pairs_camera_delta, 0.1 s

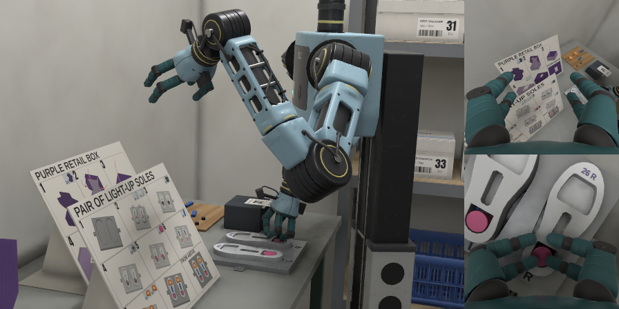R 107 230 1776, -33 94 11, -22 -19 96, 12, tips 18 -14 109, 19 14 109, -19 13 108, -19 -13 108. L -120 -135 1378, -50 42 76, 81 -9 58, 85, tips 19 51 131, 19 -51 131, -19 -51 131, -19 51 131. Base. Camera 592, 3 -98 -19

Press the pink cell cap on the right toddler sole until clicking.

R: position x=-1 y=+6 z=+2 rotation rx=-0.1 ry=-0.1 rz=+0.7 grip=-1 thumb thumb_x=+0 thumb_y=+1 thumb_z=+0 index index_x=+0 index_y=-1 index_z=-1 middle middle_x=+0 middle_y=+4 middle_z=+7 ring ring_x=+0 ring_y=-4 ring_z=+6 | L: position x=-1 y=+0 z=+0 rotation rx=-0.1 ry=+0.0 rz=-0.1 grip=+1 thumb thumb_x=+0 thumb_y=+0 thumb_z=+0 index index_x=+0 index_y=+0 index_z=+0 middle middle_x=+0 middle_y=+0 middle_z=+0 ring ring_x=+0 ring_y=+0 ring_z=+0 | base forward=+0 left=+0 turn_left=+0.0
